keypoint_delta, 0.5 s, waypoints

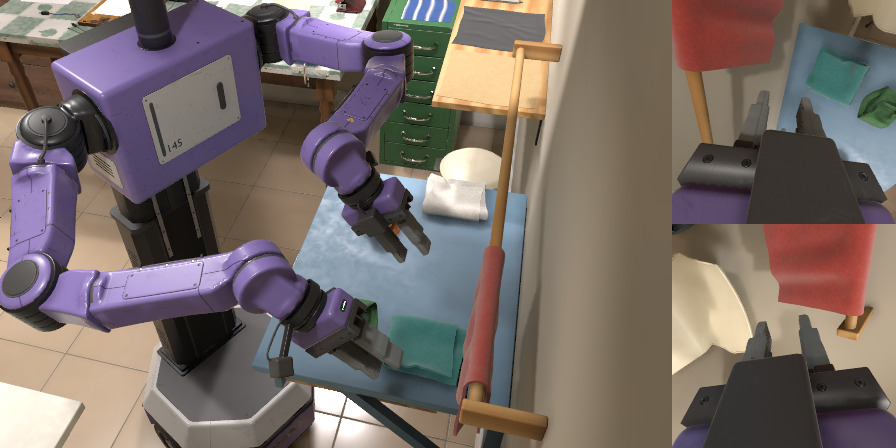R 40 747 500, 74 64 -20, 62 -77 -16, 35. L 97 744 709, 57 81 -15, -78 59 20, 35. Base. Camera 1865, -2 70 72, 100 3 0

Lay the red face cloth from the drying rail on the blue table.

R553476486535466489517453494 L556450456520490496514482497 B500500500
